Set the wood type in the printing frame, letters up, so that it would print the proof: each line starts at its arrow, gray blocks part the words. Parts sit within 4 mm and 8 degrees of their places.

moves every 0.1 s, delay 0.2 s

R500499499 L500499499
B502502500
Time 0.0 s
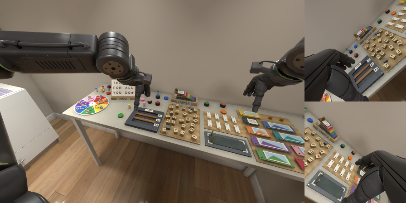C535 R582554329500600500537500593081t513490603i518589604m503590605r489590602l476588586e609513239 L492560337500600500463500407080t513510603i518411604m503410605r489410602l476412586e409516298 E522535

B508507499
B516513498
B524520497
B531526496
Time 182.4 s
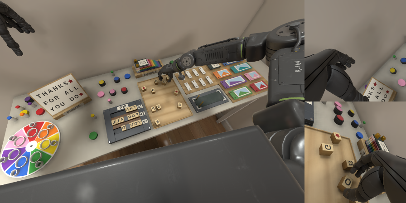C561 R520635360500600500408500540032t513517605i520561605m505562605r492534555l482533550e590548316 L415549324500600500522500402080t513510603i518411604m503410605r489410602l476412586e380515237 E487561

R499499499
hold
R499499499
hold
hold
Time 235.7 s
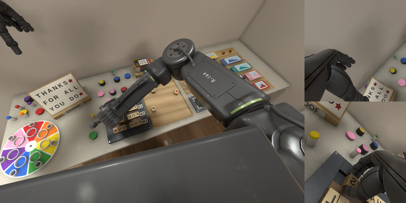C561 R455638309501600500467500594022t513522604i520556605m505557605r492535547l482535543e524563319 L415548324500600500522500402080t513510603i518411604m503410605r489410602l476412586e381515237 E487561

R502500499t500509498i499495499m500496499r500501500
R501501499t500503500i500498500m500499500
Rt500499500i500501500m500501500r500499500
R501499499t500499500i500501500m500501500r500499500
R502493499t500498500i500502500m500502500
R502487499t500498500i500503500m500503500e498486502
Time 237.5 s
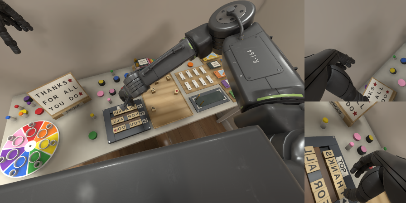C561 R475625317514599491419517557031t512517604i520562605m506561605r492534554l482533548e553543326 L415548324500600500522500402080t513510603i518411604m503410605r489410602l476412586e380515237 E487561

R547499518499460499500e549507491
R548500518499460502500l501500501
R549499518499459505500
R549500518499459507500
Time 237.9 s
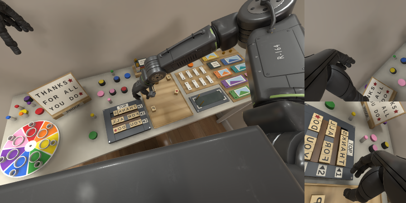C561 R492624324523597498403523511031t512517604i520562605m506561605r492534555l482533549e569538324 L415548324500600500522500402080t513510603i518411604m503410605r489410602l476412586e381515237 E487561

R549500518497459509500
R549500519496459509500
R549501519494459509500
R548502519494459508500e503512498
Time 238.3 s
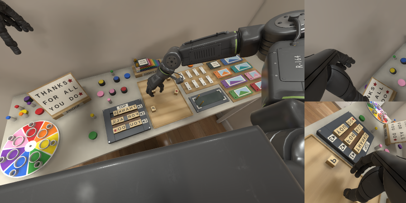C561 R509625332514599506408515463031t512517604i520562605m506561605r492534555l482533550e586546318 L415548324500600500522500402080t513510603i518411604m503410605r489410602l476412586e380515237 E487561

R545507517494461506500e494509503
R541513516495464503500e485505508
R534518513497470501500e480504511
R526519510499476499500e480499510
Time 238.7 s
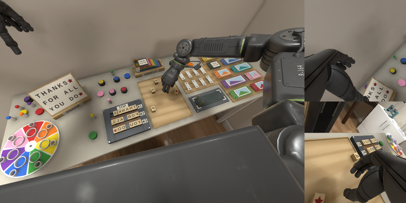C561 R526626339501600502436502423031t512517604i520562605m506561605r492534555l482533550e591552315 L415548324500600500522500402080t513510603i518411604m503410605r489410602l476412586e380515237 E487561

R516516506500485499500e484500508
R508512502501492498500e487501507
R503507500501497499500e494502503
Re496500502
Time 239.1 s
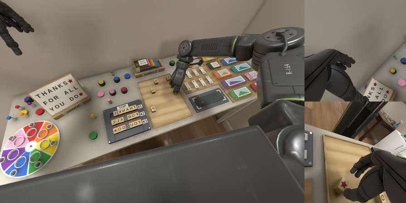C561 R536633343499600499463499407031t512517604i520562605m506561605r492534555l482533550e585553318 L415548324500600500522500402080t513510603i518411604m503410605r489410602l476412586e380515236 E487561

hold
hold
hold
hold
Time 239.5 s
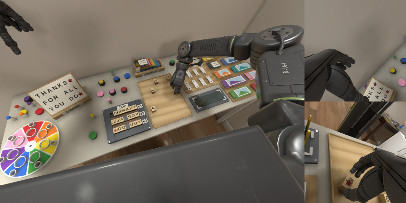C561 R537634343500600500466500406031t512517604i520562605m506561605r492534555l482533550e584553319 L415548324500600500522500402080t513510603i518411604m503410605r489410602l476412586e380515237 E487561

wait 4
R499501499
R499503498
R499504497
R500505497
R500506498
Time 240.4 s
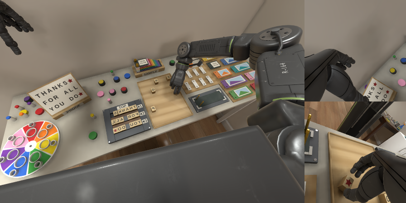C561 R536635343500600500465500406031t512517604i520562605m506561605r492534555l482533550e584553319 L415548324500600500522500402080t513510603i518411604m503410605r489410602l476412586e380515237 E487561

R500507499
R500506499
R500505499
hold
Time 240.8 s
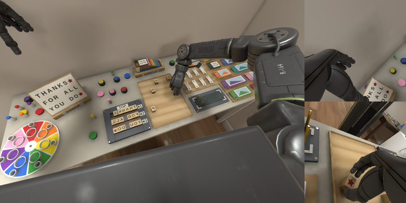C561 R536637342500600500466500406031t512517604i520562605m506561605r492534555l482533550e583555319 L415548324500600500522500402080t513510603i518411604m503410605r489410602l476412586e380515237 E487561

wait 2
Rt500504500i500496500m500496500
R500500499t500505500i500495500m500495500
Rt500505500i500495500m500495500
R501499499t500502500m500498500
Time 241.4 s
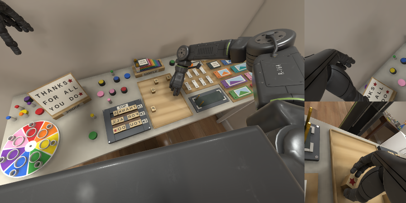C561 R536639342500600500466500406030t513518604i520561605m506561605r492534555l482533550e583556319 L415548324500600500522500402080t513510603i518411604m503410605r489410602l476412586e380515237 E487561

R501493499t500504499i500498499m500498499
R501485499t501509498i499496499m499496498r500500498l500500498
R500475499t501512497i499495499m499494498
R499468499500501500500i499495499r500500497e507484498
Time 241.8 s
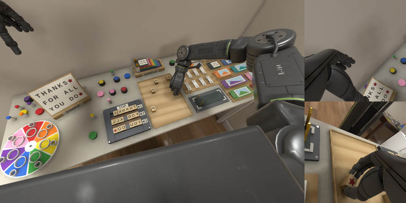C561 R536638342500600500465500406024t513521605i520557605m506557606r492534555l482533550e583555319 L415548324500600500522500402080t513510603i518411604m503410605r489410602l476412586e380515236 E487561

R494467496500505500500t501512497i500494498m500494498l500500498e506481499
R487471494500510500500r500500498
R477481489501519499500r500500498l501500498
R468491485502526498500i499494499r500500498l501501498
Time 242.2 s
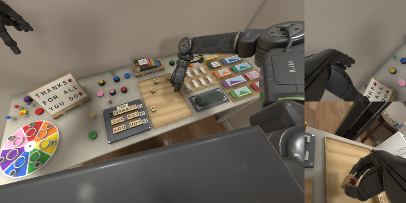C561 R535628342500600500464500407022t513522604i520557605m505556605r492534553l482533547e586549318 L415547324500600500522500402080t513510603i518411604m503410605r489410602l476412586e380514237 E487561

R459497481504533497500
R452499479506538496500r500500498l500500498e495486502
R449499478506541493500e486481506
R448499478506541492500e479482509
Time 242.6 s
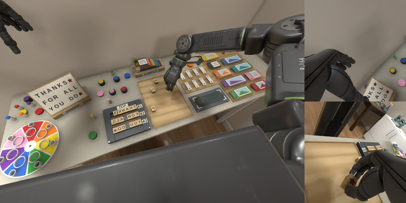C561 R525623338503600503439504421022t513522604i520556605m505556605r492534550l483534545e588545317 L415547324500600500522500402080t513510603i518411604m503410605r489410602l476412586e380514237 E487561

R448499478505541492500t500512497r500501498l500501499e470490512
R447499478504541493500e464492513
R447499478503541494500e456492514
R447500478502541496500e450493513
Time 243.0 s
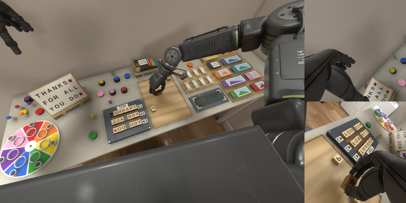C561 R507623331517598506409518461022t513522604i520556605m505556605r492534549l482534544e581540320 L415548324500600500522500402080t513510603i518411604m503410605r489410602l476412586e380515237 E487561

R448499478501542500500e451498510
R449500478501542503500t501512497r499501499
R451500479502541506500
R451500479504541508500
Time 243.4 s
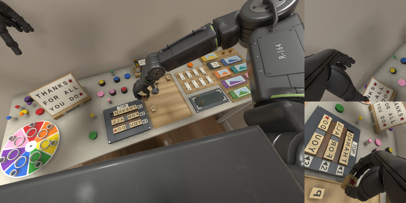C561 R489624323525597497404525511022t512522604i520556605m505556605r492535548l482535543e565537324 L415548324500600500522500402080t513510603i518411604m503410605r489410602l476412586e380515237 E487561

R451500479506541509500
R450501478508541510500e443529497 Le500500502
R452505478509540509500e435527491
R455510479509537508500e433526485
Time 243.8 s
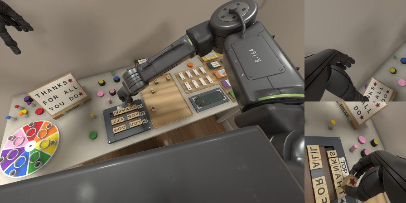C561 R471623315514599490420517558022t512522604i520556605m505556605r491536547l482535543e550544326 L415548324500600500522500402080t513510603i518411604m503410605r489410602l476412586e380514237 E487561

R463515482508531506500e443531482
R472517486506524504500e451520481
R484515491504515502500e468512486
R492511495e481505491
